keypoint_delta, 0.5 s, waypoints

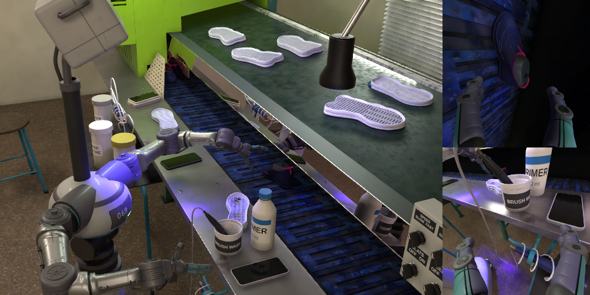R -71 904 1106, 55 38 75, 81 0 -59, 83, tips 0 -57 92, 8 56 93, -8 56 93. L 152 898 1703, 77 59 23, 52 -80 30, 80, tips 0 46 97, 8 -46 98, -8 -46 98. Camera 1721, 0 45 89, 100 -1 0

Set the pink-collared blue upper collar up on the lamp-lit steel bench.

R500500500t500499500i500500500m500500500 L564552520502502497500501498t500502499i500499499m500500499
